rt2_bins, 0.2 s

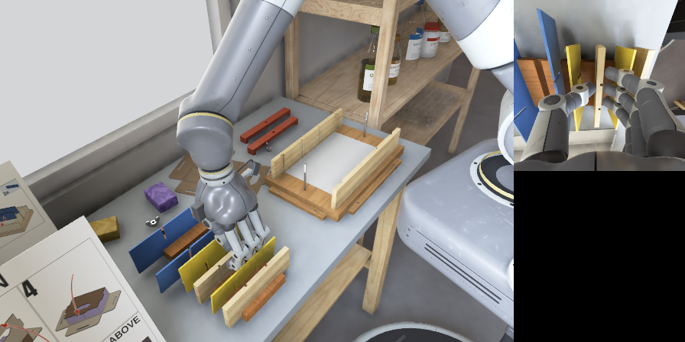R 361 358 73, -9 -3 -100, -96 -27 9, 13, tips 0 -19 176, 30 18 179, 0 18 178, -30 18 178. Camera -114 569 675, 67 -39 -62, -55 -84 -6

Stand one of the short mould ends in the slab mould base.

0 128 128 128 128 128 128 243 128 132 128 128 124 128 128 125 128 128 125 128
